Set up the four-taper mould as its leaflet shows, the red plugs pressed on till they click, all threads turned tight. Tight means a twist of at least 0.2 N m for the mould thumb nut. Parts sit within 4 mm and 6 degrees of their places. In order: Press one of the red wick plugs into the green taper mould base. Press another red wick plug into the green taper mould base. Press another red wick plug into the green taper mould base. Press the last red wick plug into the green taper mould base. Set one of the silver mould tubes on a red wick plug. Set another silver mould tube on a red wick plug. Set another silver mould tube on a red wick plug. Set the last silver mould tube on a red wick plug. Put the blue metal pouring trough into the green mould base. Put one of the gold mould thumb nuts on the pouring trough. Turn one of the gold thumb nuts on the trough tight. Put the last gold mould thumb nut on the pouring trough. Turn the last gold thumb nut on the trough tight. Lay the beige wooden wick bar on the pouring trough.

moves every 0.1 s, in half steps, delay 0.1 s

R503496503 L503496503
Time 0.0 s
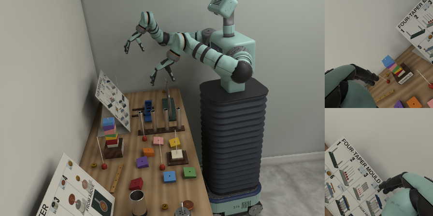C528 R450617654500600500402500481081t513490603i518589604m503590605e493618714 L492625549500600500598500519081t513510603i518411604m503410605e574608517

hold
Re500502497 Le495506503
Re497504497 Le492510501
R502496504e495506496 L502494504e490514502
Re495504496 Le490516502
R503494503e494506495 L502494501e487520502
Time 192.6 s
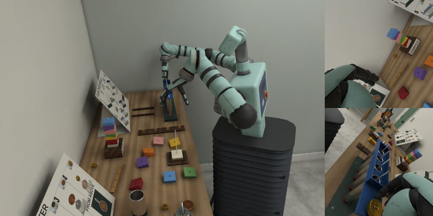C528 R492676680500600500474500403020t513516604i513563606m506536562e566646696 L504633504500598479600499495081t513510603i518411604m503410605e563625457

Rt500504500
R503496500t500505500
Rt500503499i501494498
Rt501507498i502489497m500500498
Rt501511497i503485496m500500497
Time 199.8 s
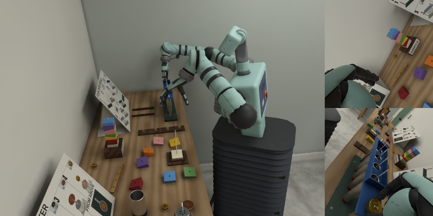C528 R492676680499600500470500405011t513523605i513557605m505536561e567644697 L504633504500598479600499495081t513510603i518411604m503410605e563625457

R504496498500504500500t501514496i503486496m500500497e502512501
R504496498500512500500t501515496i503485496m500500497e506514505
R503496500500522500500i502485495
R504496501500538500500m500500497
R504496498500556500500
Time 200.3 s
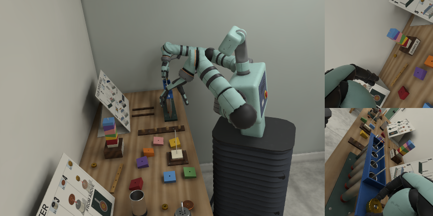C528 R492676680500600500457500410010t512523604i513556605m506536557e569647698 L504633504500598479600499495081t513510603i518411604m503410605e563625457

R503496500500572500500
R503496503500586500500t503516495i502486496m500501498
R504496501499594502500
R503496500500596503500
R503496500499596502500
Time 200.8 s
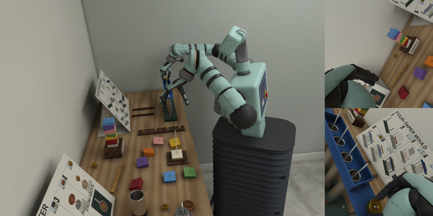C528 R492676680501600501407501464010t512524604i513556605m505537553e583642705 L504633504500598479600499495081t513510603i518411604m503410605e563625457

R503496500499596502500
R503496500500596500500t504514496m500501499
R503496500500596500500
R503496500503598500500
R503496500503598500500
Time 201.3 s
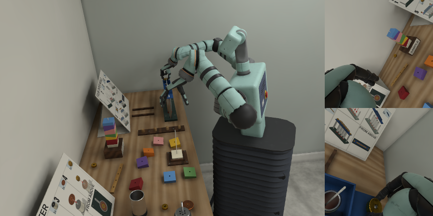C528 R492676680500600499414501552011t513524604i513557605m505538553e581632702 L504633504500598479600499495081t513510603i518411604m503410605e563625457

R503496500501596498500
R503498500501596498500e433450434
R503498500501596498500
R504496501501598498500
R503496503504590498500
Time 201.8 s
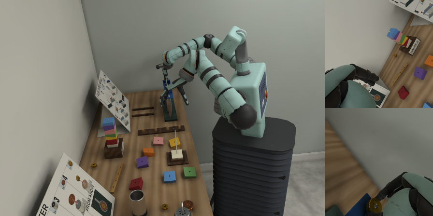C528 R492677680500600498489502599011t513524604i513556605m505538552e565620687 L504633504500598479600499495081t513510603i518411604m503410605e563626457

R503496500503578497500e449476422
R504496501501558498500e461476429
R504496501502538501500e471478441
R504496501502522501500
hold
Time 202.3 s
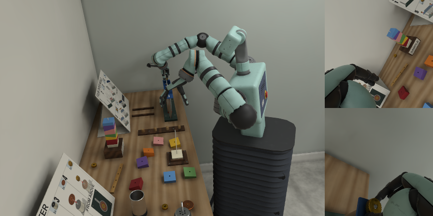C528 R492676680500600500544500590011t513524604i513556605m505538552e553613669 L504633504500598479600499495081t513510603i518411604m503410605e563625457

R504496501500502500500
Rt502514496i501487496
Rt502513496i501488496
R504496501500498500500t501506499i501494499
R504496501500494500500t500499500i501500500
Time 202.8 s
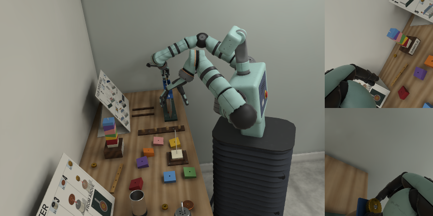C528 R492676680500600500546500589011t513523604i513556605m505538552e553613667 L504633504500598479600499495081t513510603i518411604m503410605e563625457

R503496500500486500500i500501500
R503496500500478500500t500499500i500502500
R504496501500464500500t500498500i500502500
R504498501500446500500t500497500i500503500
R503498503500426500500t499494500i500504500m500499504
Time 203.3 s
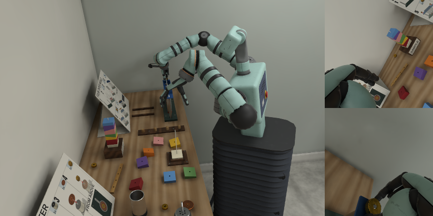C528 R492676680501600500524500597016t513520605i513559605m505538552e556612671 L504633504500598479600499495081t513510603i518411604m503410605e563625457

R503498503500408500500t500496500m500498506
R504498501499400502500t500497500i500501500m500498506
R504498501499398502500t500499500m500500505
R502496501499398502500m500500504
R502496501497398500500
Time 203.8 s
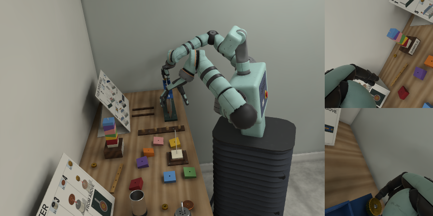C528 R492676680501600501439500579021t513516605i513562605m505536560e571616690 L504633504500598479600499495081t513510603i518411604m503410605e563625457

R504498501497398500500m500500502e561542549
R504498501499396502500
R503498503499396502500
R502498501497398500500
R500498503497406500500
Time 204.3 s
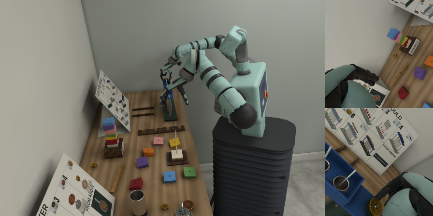C528 R492676680501600502400501494021t513516605i513562605m505536562e585627703 L504633504500598479600499495081t513510603i518411604m503410605e563625457

R500498500497420500500
R501498498497440500500
R501498498499460502500
R503496500499478502500
hold
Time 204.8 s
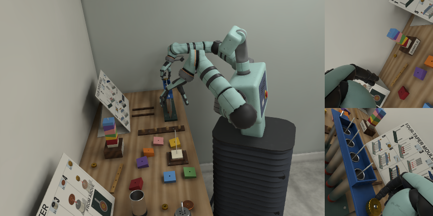C528 R492676680500600501421500439021t513516605i513562605m505536562e582637704 L504633504500598479600499495081t513510603i518411604m503410605e563625457

R503498500
hold
Rt500501500
Rt500506500i500495500
hold
Rt500505500i500495500
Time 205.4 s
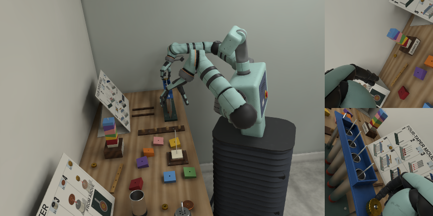C528 R492676680500600500421500438017t513519605i513560605m505536562e581637703 L504633504500598479600499495081t513510603i518411604m503410605e563625457

Rt500503499i500496499
Rt500508498i501491498m500500498
Rt501513496i502486496m500500497
R503496500500502500500t501513496
R503496500500506500500t501513496i501486496m500500497
R503496500500512500500t501510498i500489497
R503496500500522500500t501506499i500493498m500500497
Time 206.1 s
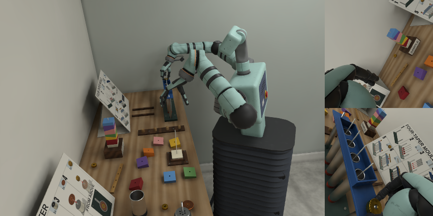C528 R492676680500600500419500441011t512523604i513556605m506536559e581637704 L504633504500598479600499495081t513510603i518411604m503410605e563625457

R503496500500538500500
R503496500500556500500m500500497e518464500
R504496501500572500500i501493499
R503496500500586500500t501507498m500500498
R503496500500594500500t501509498i501490498m500501498
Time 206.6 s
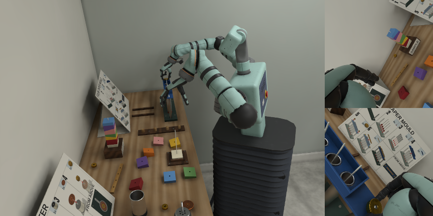C528 R492676680501600500401501487012t512523604i513557605m506536555e585630704 L504633504500598479600499495081t513510603i518411604m503410605e563625457

R502498501500598500500t502510498i501488497
R503498503502598501500t502510498i501487496
R503498500503598500500t504512497i502486496
R503498500501598498500t505514496i502486495
R504496498501598498500i502486496e429460432
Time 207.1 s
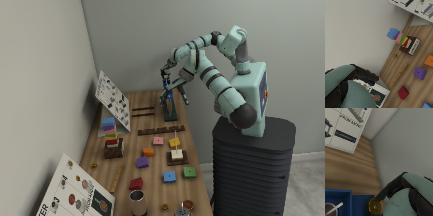C528 R492676680500600499430501571011t511523604i513556605m506537553e577619696 L504633504500598479600499495081t513510603i518411604m503410605e563625457

R504496498501590498500t505515496
R503496500503578500500
R503496500501560498500
R504496498500542500500t509515496
R506496500500524500500t511514496
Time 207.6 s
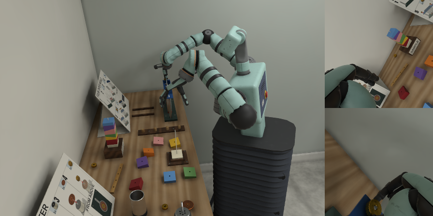C528 R491676680500600500493500600010t507524604i514555605m506537553e563612680 L504633504500598479600499495081t513510603i518411604m503410605e563625457

Rt512513497i500487496
Rt512512497i500488496
Ri501489497
R500498500t509510498i501492498
Rt508510497
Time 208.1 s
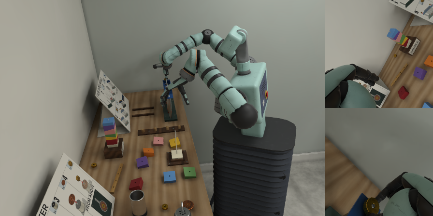C528 R493676680500600500500500600010t511524604i513555605m506537553e561611678 L505633504500598479600499495081t513510603i518411604m503410605e563625457

hold
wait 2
Rt504506499i500496499
Rt500501500i500499500
Rt500499500i500501500
Rt501499500i500502500
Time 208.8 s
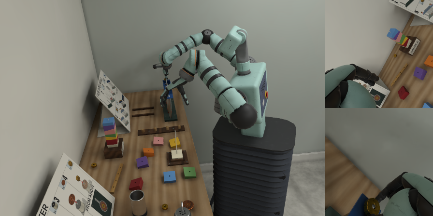C528 R492676680500600500500500600011t509522604i512556605m506537553e561611678 L504633504500598479600499495081t513510603i518411604m503410605e562625457

Rt502498500i500502500
Rt501498500i500502500
Rt502495500i500505500m500499503
Rm500499506
Rt502497500m500499506
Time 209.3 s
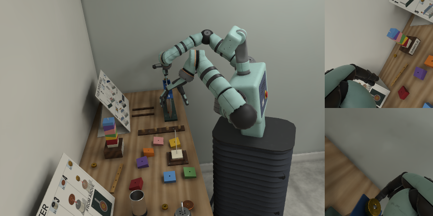C528 R492676680500600500500500600018t511518604i512561605m506537555e561611677 L504633504500598479600499495081t513510603i518411604m503410605e563625457

Rm500500505
R503498500500496497500m500500504
R500498500501486490500
R497496500502474483500
R498496499503464479500
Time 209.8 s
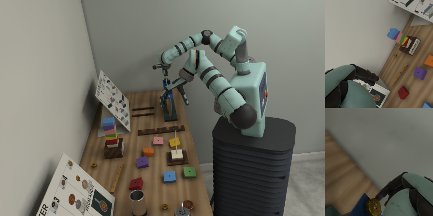C528 R492676680506600501492500600020t513516604i512563605m506536562e561612677 L504633504500598479600499495081t513510603i518411604m503410605e563625457

R500498500507456474500
R498498499509446468500
R498498496513440466500
R501500496517440467500
R501500496522442471500
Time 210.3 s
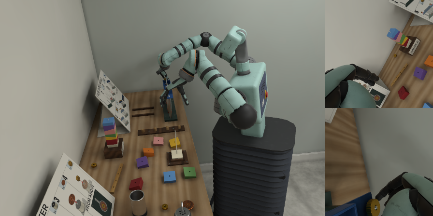C528 R491676680530594519446500584021t513516604i512563605m506536562e559615678 L504633504500598479600499495081t513510603i518411604m503410605e563625457

R501500496521450476500
R504500495518460482500
R505498497516468487500
R504498498509478492500
R503498500503490497500
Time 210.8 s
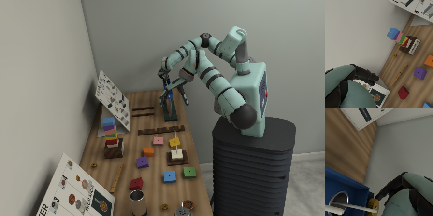C528 R492676679533581548417500556021t513516604i512563605m506536562e559617680 L504633504500598479600499495081t513510603i518411604m503410605e563625457

hold
R503498500500500500500
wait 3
R503498503
hold
hold
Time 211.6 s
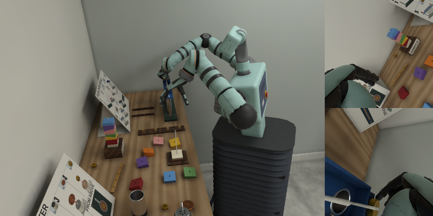C528 R491676679533581549416501554021t513516604i512563605m506536562e559617680 L504633504500598479600499495081t513510603i518411604m503410605e563625457

R504496501
hold
Rt500502500i500498500
Rt500507500i500492500
Rt500511500i501488500
Ri501491500
Rt501506498i502492497m500500499
Rt503520492i504478490m500500498
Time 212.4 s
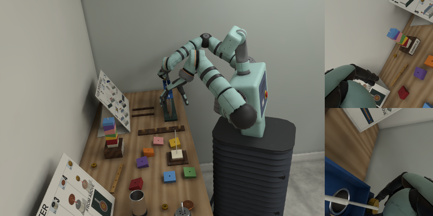C528 R491676679533581549416501554012t512523605i513557606m506536562e560617680 L504633504500598479600499495081t513510603i518411604m503410605e563625457

Rt504533484i506466482m500500497
Rt505533483i506466482
Rt505535482i505465481m500500497
hold
R503496500500502500500i506465481m500500497
R503496500500508500500
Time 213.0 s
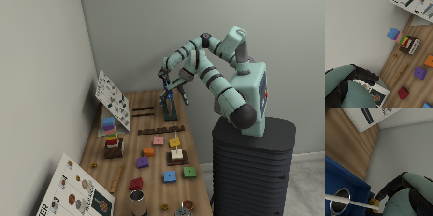C528 R492676679532581549416501554009t512525604i514556605m506536558e560617681 L504633504500598479600499495081t513510603i518411604m503410605e563625457

R502498501500518500500
R502496501500524500500t507534482m500500497
R502496501500528500500
R502496501500530500500
R503496503500530500500
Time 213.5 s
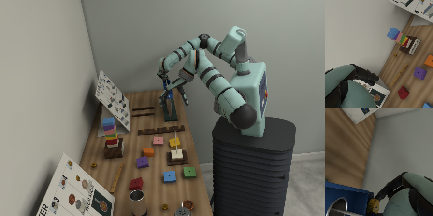C528 R491676679540581543426500567009t510524604i514556605m506536554e556617676 L504633504500598479600499495081t513510603i518411604m503410605e563625457

R503496503500528500500t509535482i505466482m500501499
R498496499500528500500
R497496497500528500500
R497496497500526500500
R497496497500524500500
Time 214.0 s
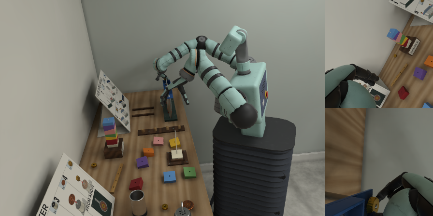C528 R492676680550581531447500585008t510525603i514554604m506537553e551618669 L504633505500598479600499495081t513510603i518411604m503410605e563625457

R497494497500520500500
R497494497500512500500t511534482i506468483m500501500
hold
hold
hold
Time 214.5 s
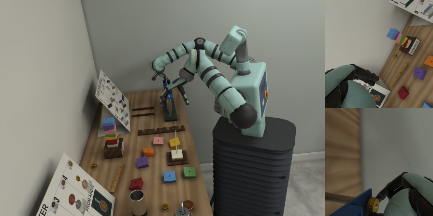C528 R492677680554581525459500591008t509525603i513554604m506538552e548619665 L504633505500598479600499495081t513510603i518411604m503410605e563625457

R501498498500500500500
Rt513535482
hold
hold
Rt509524490i504479491
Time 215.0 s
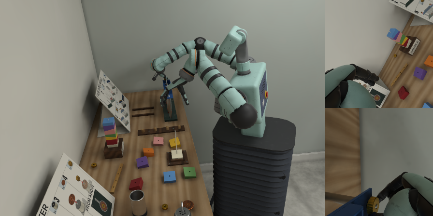C528 R492677681553581525458499591008t509525603i513553604m506538552e549619665 L504633504500598479600499495081t513510603i518411604m503410605e563625457

Rt502506499i501495499
Rt500499500i500501500
Rt500499500i500501500
Rt501499500i500501500
Rt501499500i500501500
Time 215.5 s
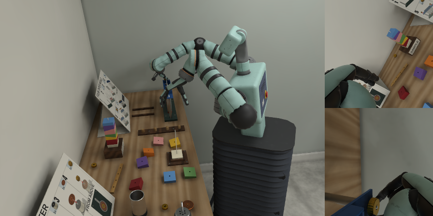C528 R492677680554581525458500591012t508522604i513556605m506538553e548619665 L504633504500598479600499495081t513510603i518411604m503410605e563625457

Rt503493500i500506500m500499502
Rt504493500i500507500m500499505
Rt504495500
Rt502499501i500501501m500500505
Rm500500505
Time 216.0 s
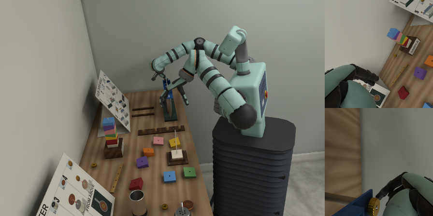C528 R492677680554581525459500591022t512516604i513564605m506537557e548619665 L504633504500598479600499495081t513510603i518411604m503410605e563625457

hold
Rt501501500i500499500m500500503
hold
hold
R503496500500496500500t501500500
R501496498500480500500
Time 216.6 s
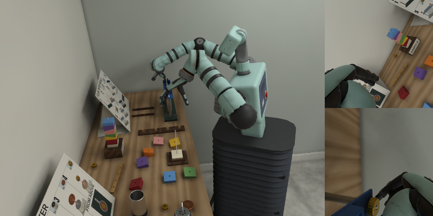C528 R492677680554581525458500591021t512516605i513562606m506537562e548619665 L504633504500598479600499495081t513510603i518411604m503410605e563625457

R501496496497460500500
R505496497497448500500
R508496497500444500500
R507496498500448500500
R506498500500458500500
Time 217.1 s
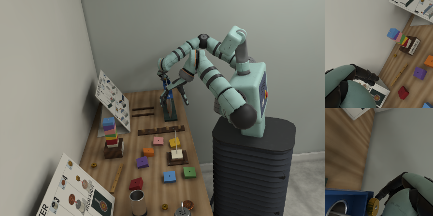C528 R492676679539580545425500566021t513516605i513562606m506537562e555616675 L504633504500598479600499495081t513510603i518411604m503410605e563625457

R506500500500478500500
R503498500
hold
hold
Rt500504500i500495500
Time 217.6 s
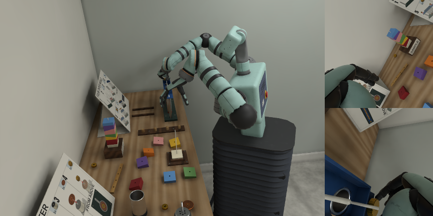C528 R491676679533580550416500554021t513516605i513562606m506537562e559617680 L504633504500598479600499495081t513510603i518411604m503410605e563625457

Rt500510500i501489500
Rt500512500i501488500
Rt500506499i501493498m500500499
Rt502517494i503480492m500500498
Rt504530485i506468483m500500497
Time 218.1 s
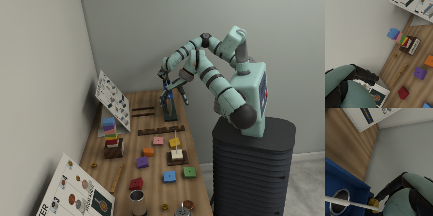C528 R491676679533580550416500554011t513523605i513557606m506537562e559617680 L504633504500598479600499495081t513510603i518411604m503410605e563625457

Rt505534482i507465480
Rt505536481i507464480m500500497
R504496498500502500500
R503496500500512500500m500500497
R502496501500522500500
R502496501499530502500
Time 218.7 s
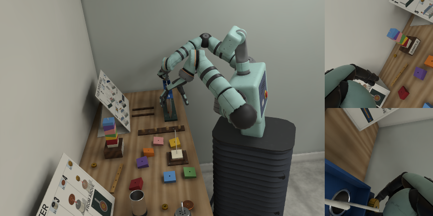C528 R491676679534580548418501557009t512524604i513555605m506537557e559617679 L504633504500598479600499495081t513510603i518411604m503410605e563625457

R502496501500532500500m500500498
R503496503500534500500
R503496503500534500500
R503496503500534500500t510537481m500500498
R505494504500534500500
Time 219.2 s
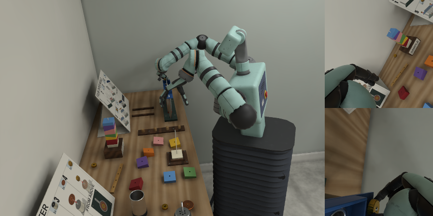C528 R491677680546581537438500578010t508524604i514555605m506537555e553617671 L504633504500598479600499495081t513510603i518411604m503410605e563625457

R500494500500532500500
R497496497500530500500
R494496498500526500500
R495496496500522500500
Rt513535481i507467481m500501500
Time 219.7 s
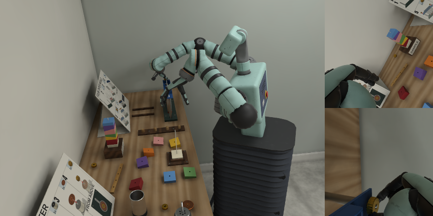C528 R492677681555581523462500592006t508526603i513553605m506537553e548619664 L504633505500598479600499495081t513510603i518411604m503410605e563625457

R497494495
hold
hold
R500498497500500500500
Rt516535481i507468482
hold
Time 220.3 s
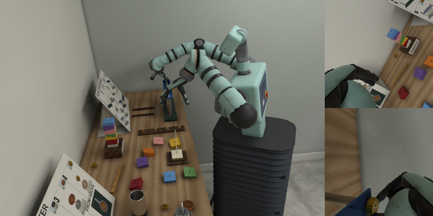C528 R492676681555581521466499594006t506527603i513552605m506538553e547620663 L504633505500598479600499495081t513510603i518411604m503410605e563625457

hold
Rt513527488i505475488
Rt505510497i502491497
Rt499499500i500501500
Rt499499500i500501500
Rt501498500i500501500
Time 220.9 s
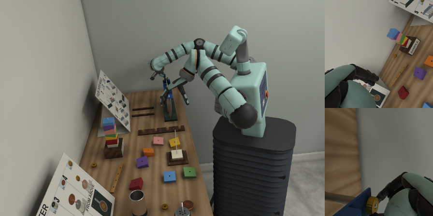C528 R492676680555581521466499594008t506525603i513554605m506538553e547620663 L504633504500598479600499495081t513510603i518411604m503410605e562625457

Rt502498500i500501500
Rt503494500i500504500m500500501
Rt506492501i500508500m500499504
Rt506493501m500498506
Rt504497501i500503500m499499506
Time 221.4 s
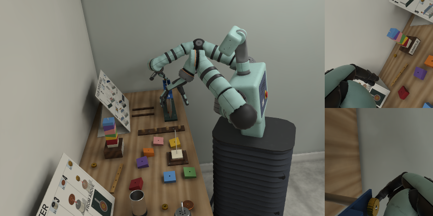C528 R492676680555581520466500594018t508519604i513560605m506538554e547620663 L504633504500598479600499495081t513510603i518411604m503410605e563625457

Rt502500500i500499500m499500505
hold
Rt501501500m500500502
hold
hold
R501496498500490500500
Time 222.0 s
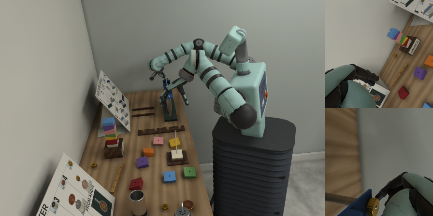C528 R492676680556581520466500594021t512516604i513562605m505536562e547620663 L504633504500598479600499495081t513510603i518411604m503410605e563625457

R500494494498470499500
R498494493498450499500
R504496495499438502500
R507496495499436502500
R508496497500442500500
